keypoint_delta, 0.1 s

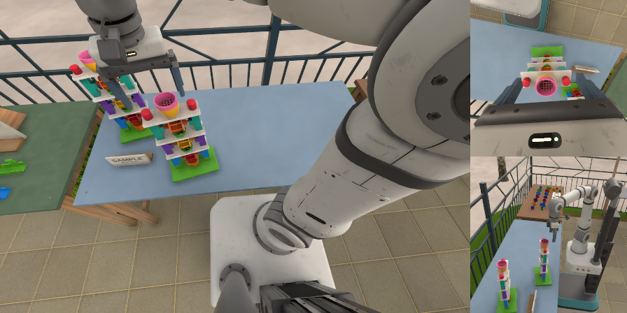R -176 273 304, 0 100 1, -94 0 -35, 105. Base. Camera 704, 0 87 49, 100 0 0

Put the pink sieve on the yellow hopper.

R507487456505500502495500498
